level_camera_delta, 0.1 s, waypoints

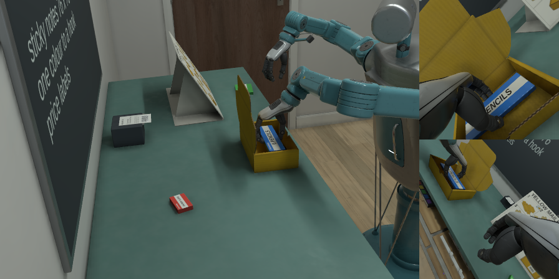R 219 626 1724, 0 100 0, -88 0 -47, 25, tips 15 27 125, 21 66 125, 4 67 125. L 152 704 1365, -2 100 0, 99 2 13, 47, tips 15 -12 124, 21 -74 125, 4 -74 125. Base. Camera 1582, -3 46 89, 100 6 0

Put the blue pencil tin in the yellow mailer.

R500500500500499500501t499501499i500500500m500501501 L499521500500498500486t502480497i499513497m500507498 B500500500
